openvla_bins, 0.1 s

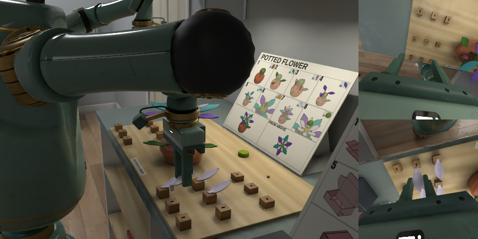R 9 121 720, 2 94 33, -38 -30 87, 26. L -116 -176 1145, 1 94 33, 38 30 -87, 70. Base. Camera 434, -1 -95 -32

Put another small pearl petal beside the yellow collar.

128 109 123 128 115 122 40 128 128 128 128 128 128 163 128 128 128
